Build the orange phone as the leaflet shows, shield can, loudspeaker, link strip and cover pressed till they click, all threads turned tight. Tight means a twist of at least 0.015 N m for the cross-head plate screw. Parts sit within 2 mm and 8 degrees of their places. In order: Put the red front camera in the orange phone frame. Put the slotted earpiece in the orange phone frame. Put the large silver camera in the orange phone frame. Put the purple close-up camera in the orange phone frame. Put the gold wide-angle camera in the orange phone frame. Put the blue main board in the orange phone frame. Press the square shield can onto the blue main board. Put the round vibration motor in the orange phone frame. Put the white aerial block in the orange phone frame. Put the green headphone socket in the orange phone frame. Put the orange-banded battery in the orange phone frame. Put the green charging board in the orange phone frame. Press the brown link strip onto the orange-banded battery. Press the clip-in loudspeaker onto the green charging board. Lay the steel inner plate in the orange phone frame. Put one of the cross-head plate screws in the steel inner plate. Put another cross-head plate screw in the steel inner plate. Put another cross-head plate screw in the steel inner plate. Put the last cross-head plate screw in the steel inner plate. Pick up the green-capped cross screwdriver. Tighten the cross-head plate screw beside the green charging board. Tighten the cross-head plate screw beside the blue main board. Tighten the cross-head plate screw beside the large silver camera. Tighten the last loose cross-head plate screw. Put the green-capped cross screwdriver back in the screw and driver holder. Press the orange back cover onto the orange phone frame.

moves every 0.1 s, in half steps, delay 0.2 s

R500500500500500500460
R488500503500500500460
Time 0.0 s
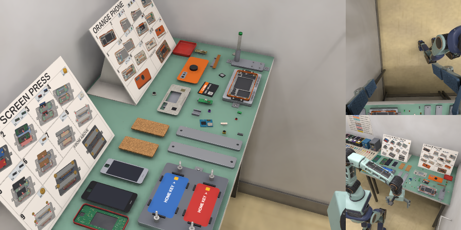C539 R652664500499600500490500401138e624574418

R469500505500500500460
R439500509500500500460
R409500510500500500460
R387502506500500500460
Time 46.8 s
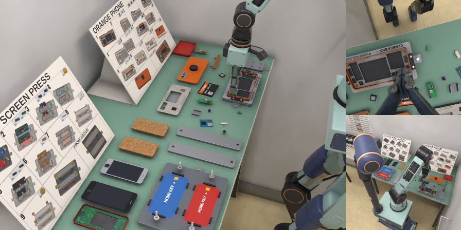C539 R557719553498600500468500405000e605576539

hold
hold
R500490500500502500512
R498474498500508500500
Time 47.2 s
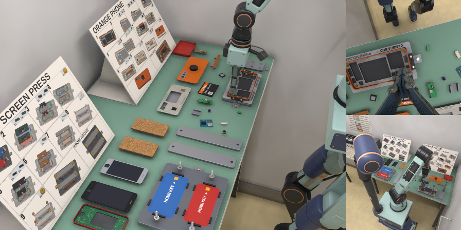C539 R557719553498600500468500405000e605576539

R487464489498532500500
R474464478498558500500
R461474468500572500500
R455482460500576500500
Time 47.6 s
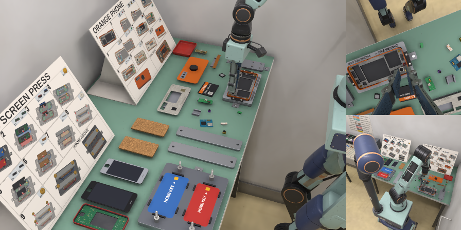C539 R555714552498600500452499412018e607573536

R452490458498578500500
R450496457498578500500
R452502458500578500500e462510471
R455506460500576500500
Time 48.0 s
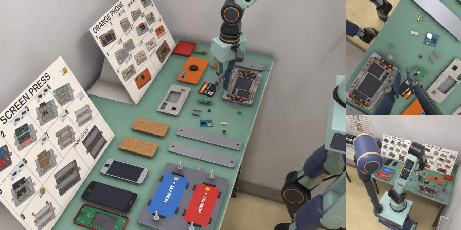C539 R545710543498600500412498453018e601572527

R464512471500568500500
R472518477500560502500
R485520487500538502500
R496520496500514500500
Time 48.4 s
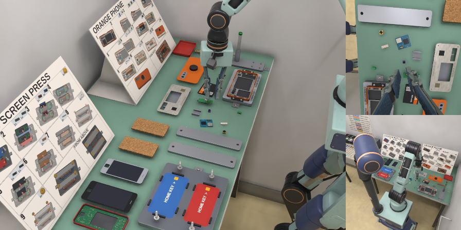C539 R536712535499600500400499506018e592574520

R500512500500504500500
hold
R500500500
hold
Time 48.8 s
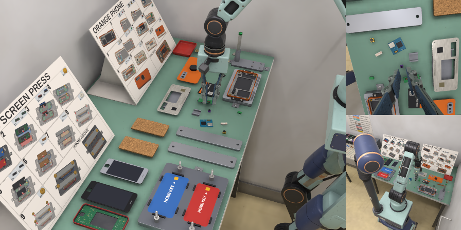C539 R535716534499600500402499519018e588577519

R500502500
R504510498500506500500
R506520497500512500500
R504526496500510500500
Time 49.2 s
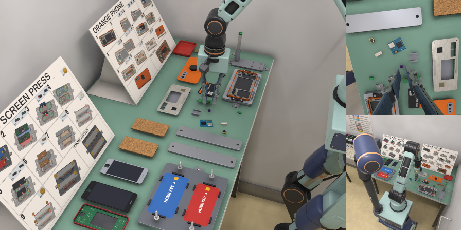C539 R535716534499600500402499519018e588577519

R502528498
R500522500
R500514500
R500512500
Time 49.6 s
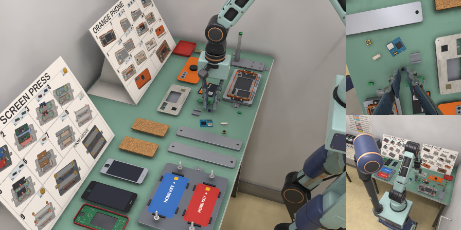C539 R536721533499600500403499525018e585579519

R500512500
R500508500
hold
hold
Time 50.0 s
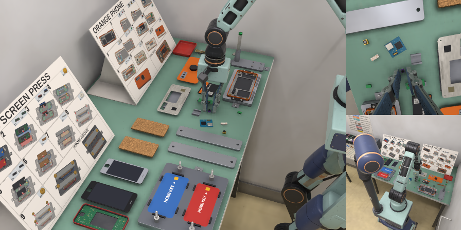C539 R536724533499600500403499525018e583581520

R500498500
R500496500
R500496500
hold
R500498500500500500489
hold
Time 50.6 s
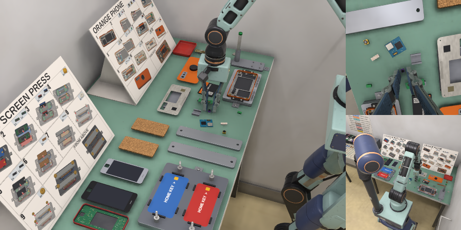C539 R536723533499600500403499525018e584580519

R500500500
hold
R500500500500500500497
hold
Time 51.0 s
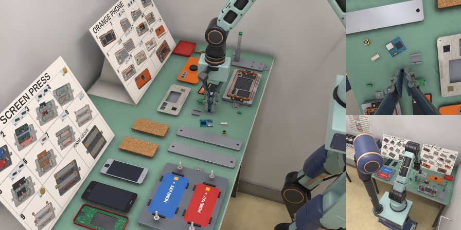C539 R536723533499600500403499525007e584580519

hold
R502482504
R509462511500502500500
R533454537500506500500
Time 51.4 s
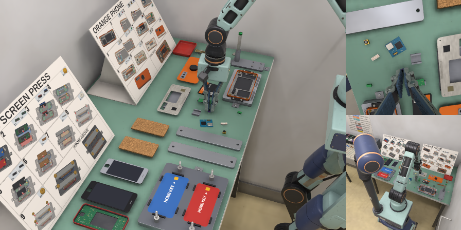C539 R536723533499600500403499525006e584580519

R558458567500508500500
R576472589498510500500
R582490594498510500500
R573510583500510500500
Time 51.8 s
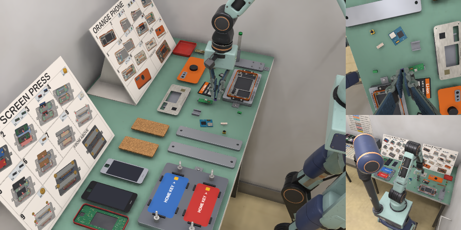C539 R543714542499600500404499528006e593574521

R555522563502508498500
R529528535500504498500
R509526513
R502516500
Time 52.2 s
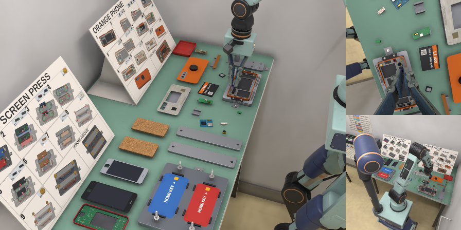C539 R559715559499600500406499535006e600573529

hold
R500500500502500500500
hold
hold
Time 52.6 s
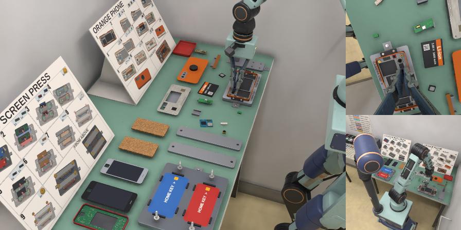C539 R560719561499600499406499535006e599575532

R500502500
hold
R500502500
R500502500500500500505
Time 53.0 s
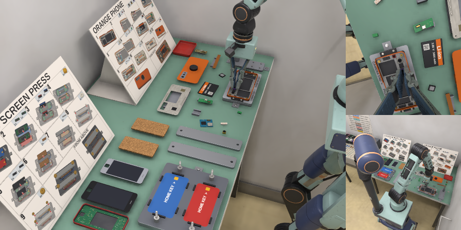C539 R560719561499600500406499535006e599575531

hold
hold
hold
R500500500
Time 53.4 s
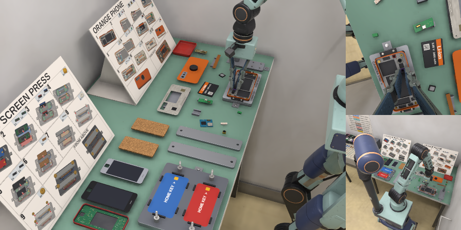C539 R560719561499600500406499535011e598575531

R500494500e510498503
R500488500e512494501
R500490500
R498498500500500500489
R498506500
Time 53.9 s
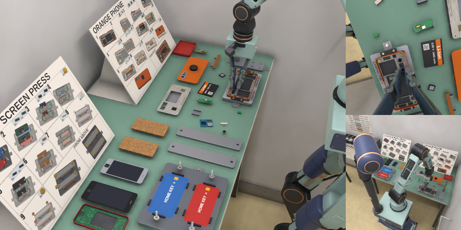C539 R560718561499600500406499535011e600574532

R500512500
R500512500
R500508500
hold
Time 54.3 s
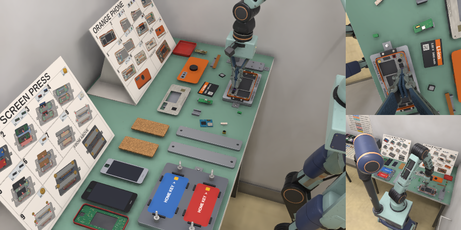C539 R560719561499600500406499535000e599575532

hold
R500484500500500500514
R499466492
R491450463500496500500
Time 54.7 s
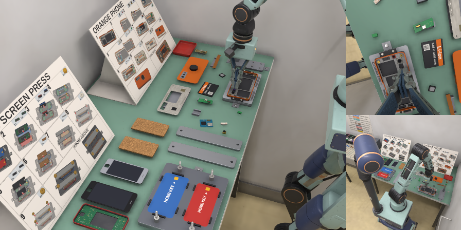C539 R560719561499600500406499535000e599575532

R484446430500492500500
R476458404500492500500
R472472389498492500500
R468486383498490498500
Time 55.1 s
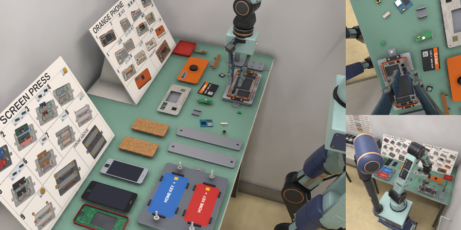C539 R558710553498600500405498533020e604569524

R470498381500490498500
R470510381500492500500
R472518387498492502500
R478530412498492500500
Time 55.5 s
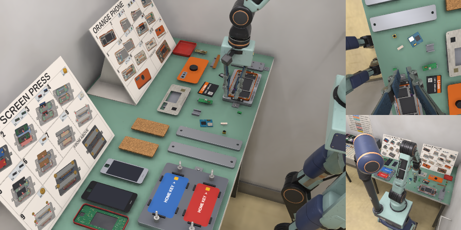C539 R551706527499600501403499526020e603566512

R485536438498494500500
R491534469
R499526492498498500500
R500514500
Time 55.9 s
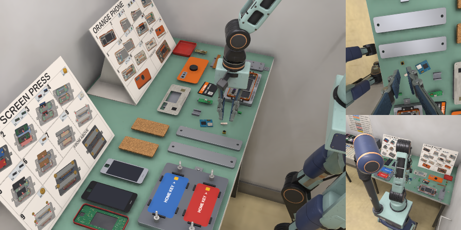C539 R546712507500600500402499520020e596569505

R500504500
hold
hold
R500510500
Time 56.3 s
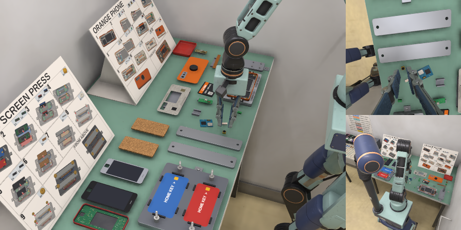C539 R546716506500600500402500520020e593571505

R500522498e485510509
R500528498500502500500
R500526500
R500522500
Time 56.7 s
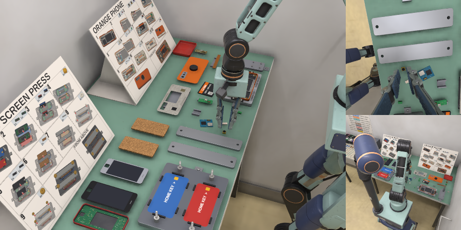C539 R546718506500600499402500520020e591572506

R500514500
R500512500
R498512500
hold
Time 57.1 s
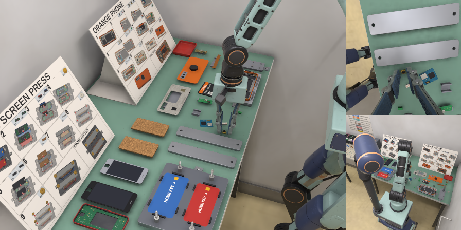C539 R546723505500600499402500521020e587575506

R500504500
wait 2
R500500500
R500496500
R500494500
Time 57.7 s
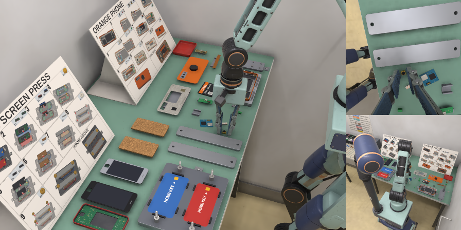C539 R546724505500600499402500521020e586575506

hold
hold
R500500500500500500487
hold
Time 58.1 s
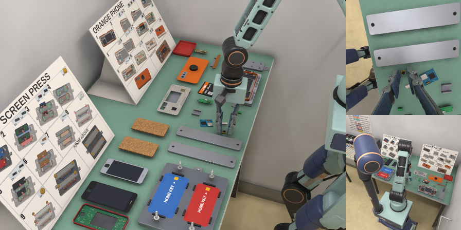C539 R546723505500600499402500521020e587575506

hold
hold
hold
hold
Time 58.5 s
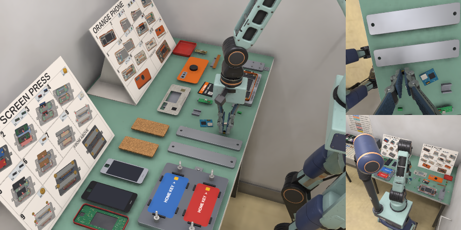C539 R546723505500600499402500521008e587575506

R500484502
R501466508
R509454533500504502500
R517450562500508500500
R522458588500510500500
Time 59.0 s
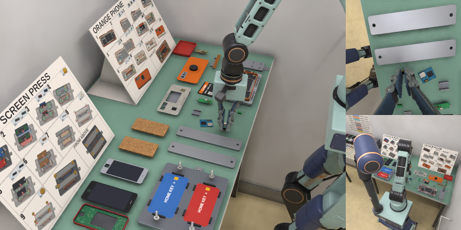C539 R546719506499600499402500520008e590573506

R523472606500510500500
R526486615500510498500
R528496617500508498500
R528506617500508500500
